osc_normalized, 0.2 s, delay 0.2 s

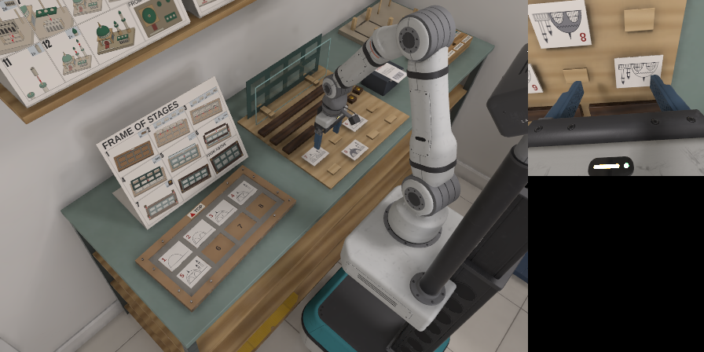R 447 -88 83, 0 0 -100, -2 100 0, 93. Base. Camera -80 797 1129, 42 -46 -78, -72 -69 2

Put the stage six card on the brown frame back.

[0.014, -0.351, -0.028, -0.008, -0.005, -0.009, -0.69, 0.000, 0.000, 0.000]
